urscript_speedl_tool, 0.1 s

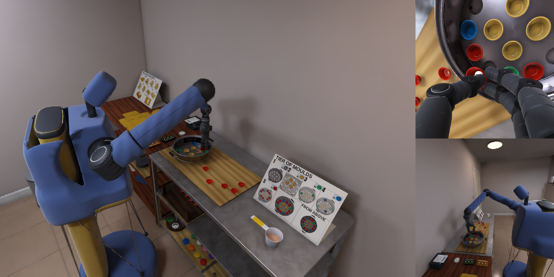R -3 984 1502, -4 97 -25, 14 25 96, 0, tips 0 -9 176, 15 9 177, -15 9 177. Base. Camera 1093, 1 52 85, 100 -2 0

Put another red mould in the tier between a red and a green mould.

speedl(in_tool([-0.002, 0.012, 0.050, 0.00, 0.00, 0.00]), a=5)
rq_move(255)
set_thumb([0.000, 0.000, 0.000])
set_index([0.000, 0.000, 0.000])
set_middle([0.000, 0.000, 0.000])
set_base([0.000, 0.000, 0.00])
